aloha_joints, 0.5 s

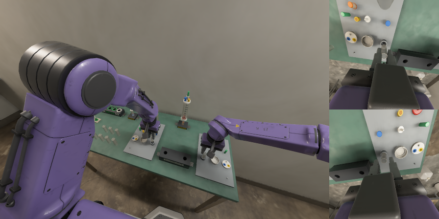R joints 118 34 52 111 86 74 -133, 452 -124 88, 0 0 -100, -4 -100 0, 30. L joints 148 -11 4 112 23 -41 7, 464 185 98, 1 0 -100, -5 -100 0, 18. Torso joints 782. Base. Camera 130 21 644, 71 19 -68, 25 -97 0
[2.584, -0.199, 0.069, 1.961, 0.408, -0.707, 0.115, 0.19, 2.062, 0.589, 0.905, 1.940, 1.493, 1.289, -2.313, 0.32, 0.782, 0.000, 0.000, 0.000]

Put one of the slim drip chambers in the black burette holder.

[2.727, -0.212, 0.320, 2.050, 0.280, -0.732, 0.446, 0.15, 2.064, 0.589, 0.906, 1.940, 1.494, 1.290, -2.314, 0.32, 0.781, 0.000, 0.000, 0.000]
